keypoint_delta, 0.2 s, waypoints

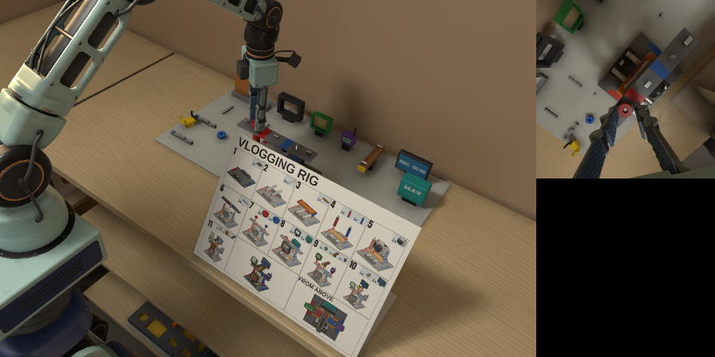R 10 747 1008, 0 100 1, 33 1 -94, 31. Base. Camera 912, 3 69 73, 100 -5 0

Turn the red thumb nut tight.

R500500500509500471489500530 B500500500
